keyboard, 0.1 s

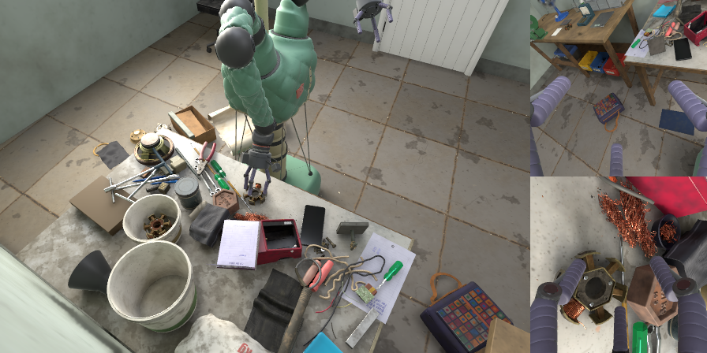R -79 969 728, -20 77 -61, -24 -64 -73, 74. L 361 586 1105, 11 41 -91, -99 -6 -15, 102. Camera 1023, -3 77 63, 100 4 0

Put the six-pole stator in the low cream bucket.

R> f4
